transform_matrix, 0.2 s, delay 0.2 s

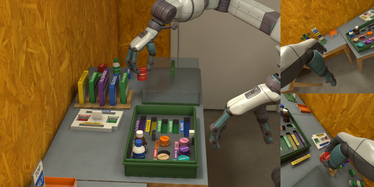R 774 -233 183, -1 0 -100, 93 37 -1, 34, tips 21 30 153, 30 83 155, 6 85 155. L 543 500 273, 0 0 -100, -100 0 0, 119, tips 21 14 152, 30 -130 154, 6 -130 154. Base. Camera 848 1505 913, -3 -90 -44, -100 5 -2
right matrix: -0.374 0.927 -0.012 0.774 0.927 0.374 0.002 -0.233 0.006 -0.010 -1.000 0.183; gripper: 0.034; thumb: 0.021 0.030 0.153; index: 0.030 0.083 0.155; middle: 0.006 0.085 0.155
left matrix: 0.000 -1.000 -0.001 0.543 -1.000 0.000 0.001 0.500 -0.001 0.001 -1.000 0.273; gripper: 0.119; thumb: 0.021 0.014 0.152; index: 0.030 -0.130 0.154; middle: 0.006 -0.130 0.154
base: 0.000 0.000 0.000

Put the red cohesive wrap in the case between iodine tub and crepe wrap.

right matrix: -0.376 0.926 -0.012 0.762 0.927 0.376 0.005 -0.132 0.009 -0.009 -1.000 0.178; gripper: 0.019; thumb: 0.022 0.042 0.151; index: 0.030 0.076 0.153; middle: 0.006 0.081 0.154
left matrix: -0.001 -1.000 -0.001 0.544 -1.000 0.001 0.000 0.500 0.000 0.001 -1.000 0.273
